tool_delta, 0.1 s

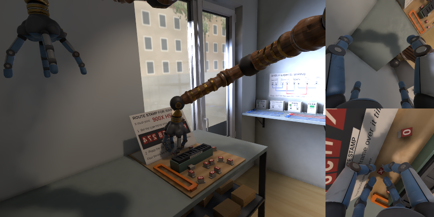R 37 423 952, -11 98 13, 28 16 -95, 38, tips 0 -29 179, 29 0 179, 0 28 179, -29 0 179. L -393 -51 607, 0 100 0, 78 0 62, 195, tips 0 110 179, 110 0 179, 0 -110 179, -110 0 179. Base. Camera 483, -1 18 98, 100 8 0

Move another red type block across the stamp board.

R500501504500500500501t500500500i500500500m500500500r499500500 L501500500500500500500 B500500500
